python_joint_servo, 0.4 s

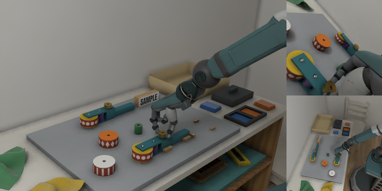R joints -25 -2 132 13 0, 446 193 895, 0 0 -100, 91 42 0, 11, tips 14 28 125, 15 64 125, 6 45 69. Torso joints 480. Camera -311 691 1400, 80 -45 -40, -47 -88 4
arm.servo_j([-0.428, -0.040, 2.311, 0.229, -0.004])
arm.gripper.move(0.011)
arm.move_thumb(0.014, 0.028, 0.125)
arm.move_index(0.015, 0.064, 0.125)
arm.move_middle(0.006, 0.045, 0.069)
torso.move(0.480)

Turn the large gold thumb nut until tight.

arm.gripper.move(0.016)
arm.move_thumb(0.006, 0.026, 0.124)
arm.move_index(0.024, 0.067, 0.125)
